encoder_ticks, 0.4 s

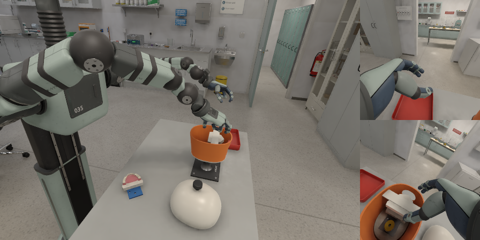R joints 124 -16 50 74 27 -4 16, 554 195 1084, -5 42 -90, 99 12 0, 69, tips 12 -2 105, 20 81 105, 5 80 105, -8 33 56. L joints 151 96 36 104 38 11 -25, 540 454 1102, 54 -54 -64, -71 -70 -1, 39, tips 13 -13 104, 20 -65 105, 5 -65 105, -8 -34 56. Torso joints 804. Base. Camera 665 -438 1448, -33 82 -47, 92 40 4
3456,1866,2612,2890,2351,2001,2232,69,12,-2,105,20,81,105,5,80,105,-8,33,56,3766,3139,2461,3229,2484,2169,1765,39,13,-13,104,20,-65,105,5,-65,105,-8,-34,56,804,0,0,2048

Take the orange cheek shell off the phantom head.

3426,1821,2603,2828,2345,1986,2219,70,12,-2,105,20,80,105,5,80,105,-8,33,56,3766,3139,2461,3230,2484,2170,1766,40,13,-13,104,20,-66,105,5,-65,105,-8,-34,56,804,0,0,2048
